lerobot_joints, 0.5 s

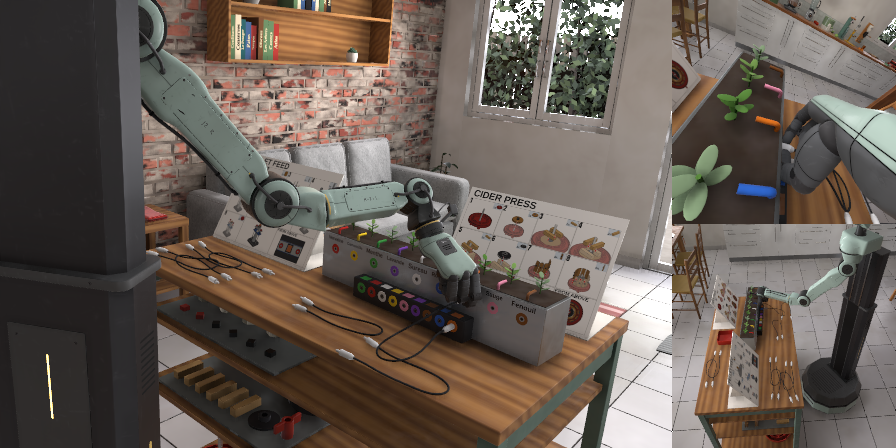R joints 53 34 60 -37 -83 93, 392 -607 934, 12 -15 -98, -77 -63 0, 2, tips 21 40 129, 24 70 131, 8 54 76, -14 52 68. Torso joints 767. Base. Camera -909 -567 1468, 94 18 -28, 20 -98 5
{"j1.pos": 52.6, "j2.pos": 34.5, "j3.pos": 59.7, "j4.pos": -36.9, "j5.pos": -83.4, "j6.pos": 92.6, "grip.pos": 2, "thumb_x.pos": 20.6, "thumb_y.pos": 40.5, "thumb_z.pos": 128.9, "index_x.pos": 24.4, "index_y.pos": 69.7, "index_z.pos": 130.8, "middle_x.pos": 8.2, "middle_y.pos": 53.6, "middle_z.pos": 75.7, "ring_x.pos": -13.5, "ring_y.pos": 51.6, "ring_z.pos": 67.6, "t1.pos": 766.8, "forward.pos": 0.0, "left.pos": 0.0, "turn_left.pos": 0.0}

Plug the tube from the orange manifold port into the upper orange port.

{"j1.pos": 52.5, "j2.pos": 34.5, "j3.pos": 59.7, "j4.pos": -36.9, "j5.pos": -83.4, "j6.pos": 92.7, "grip.pos": 11, "thumb_x.pos": 21.7, "thumb_y.pos": 34.1, "thumb_z.pos": 128.2, "index_x.pos": 22.9, "index_y.pos": 78.4, "index_z.pos": 130.1, "middle_x.pos": 8.2, "middle_y.pos": 51.2, "middle_z.pos": 85.6, "ring_x.pos": -13.5, "ring_y.pos": 50.6, "ring_z.pos": 73.6, "t1.pos": 766.7, "forward.pos": 0.0, "left.pos": 0.0, "turn_left.pos": 0.0}
